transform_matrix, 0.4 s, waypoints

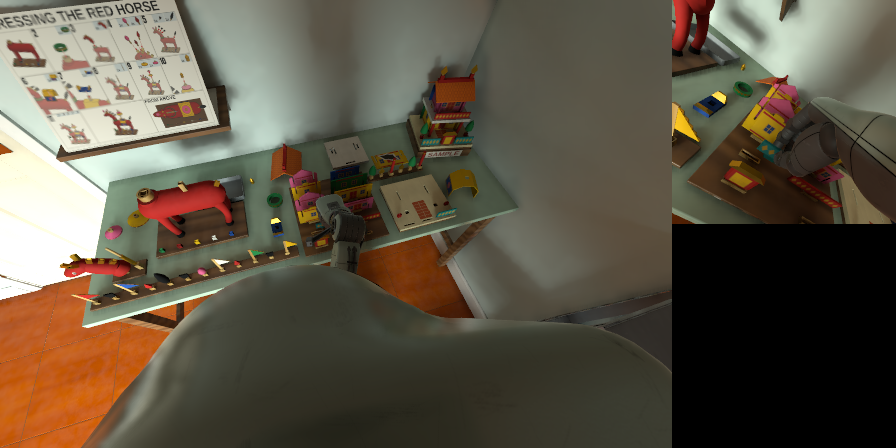R 515 -133 90, 14 -1 -99, 99 -5 14, 0, tips 20 47 148, 31 65 150, 8 65 150, -14 49 72. Base. Head -19 60. Camera 92 -21 840, 47 -16 -87, -33 -95 0
matrix: 0.046 0.988 0.144 0.515 0.999 -0.045 -0.007 -0.133 0.000 0.144 -0.990 0.090; gripper: 0.000; thumb: 0.020 0.047 0.148; index: 0.031 0.065 0.150; middle: 0.008 0.065 0.150; ring: -0.014 0.049 0.072
base: 0.000 0.000 0.000
head: -0.333 1.054

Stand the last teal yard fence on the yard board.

matrix: 0.044 0.992 0.116 0.493 0.999 -0.044 -0.001 -0.233 0.004 0.116 -0.993 0.093; thumb: 0.021 0.059 0.144; index: 0.029 0.058 0.147; middle: 0.007 0.059 0.147; ring: -0.014 0.050 0.068
